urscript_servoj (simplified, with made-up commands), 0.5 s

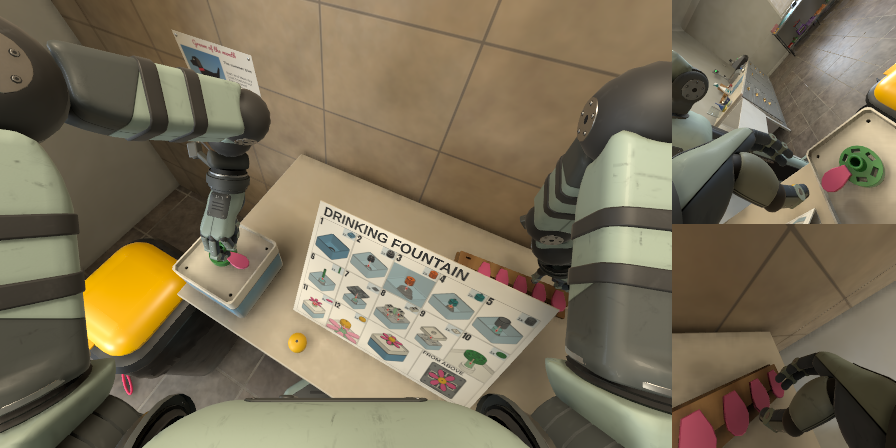R joints 121 9 -21 116 22 3 77, 365 -471 90, 0 1 -100, -9 -100 -1, 34, tips 13 16 104, 20 62 105, 6 63 105, -8 34 56. L joints 131 9 33 98 68 -66 134, 388 199 230, 1 0 -100, 96 -28 1, 34, tips 12 -16 105, 20 -63 105, 6 -63 105, -9 -34 55. Torso joints 781. Base. Head 0 57. Camera 125 -1 701, 54 0 -84, 0 -100 0
right: servoj([2.1104, 0.1635, -0.3618, 2.0219, 0.3885, 0.0547, 1.3466])
right: rq_move(148)
right: set_thumb([0.013, 0.016, 0.104])
right: set_index([0.020, 0.062, 0.105])
right: set_middle([0.006, 0.063, 0.105])
right: set_ring([-0.008, 0.034, 0.056])
left: servoj([2.2933, 0.1527, 0.5811, 1.7179, 1.1890, -1.1455, 2.3397])
left: rq_move(147)
left: set_thumb([0.012, -0.016, 0.105])
left: set_index([0.020, -0.063, 0.105])
left: set_middle([0.006, -0.063, 0.105])
left: set_ring([-0.009, -0.034, 0.055])
set_torso([0.781])
set_base([0.000, 0.000, 0.0000])
set_head([-0.0005, 0.9982])

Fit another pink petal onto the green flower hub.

right: servoj([2.0170, 0.2854, -0.3567, 1.8490, 0.4417, -0.1774, 1.5557])
right: set_thumb([0.012, 0.016, 0.105])
right: set_index([0.019, 0.062, 0.106])
right: set_middle([0.005, 0.063, 0.105])
left: set_middle([0.006, -0.062, 0.105])
set_base([0.000, 0.000, 0.0005])
set_head([-0.0028, 0.9975])
